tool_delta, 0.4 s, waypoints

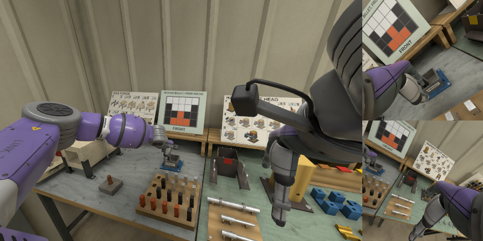R 163 179 162, 0 100 0, 49 0 87, 96, tips 15 -12 123, 21 106 124, 4 106 125, -13 107 122. L -74 410 546, -10 99 9, -25 6 -97, 12, tips 15 -28 124, 15 -66 126, 6 -44 71, -10 -40 65. Base. Camera 1281, 0 34 94, 100 0 0

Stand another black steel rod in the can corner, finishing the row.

R500500500 L523607498498511498501t500500500i499501500m500500503r500500501
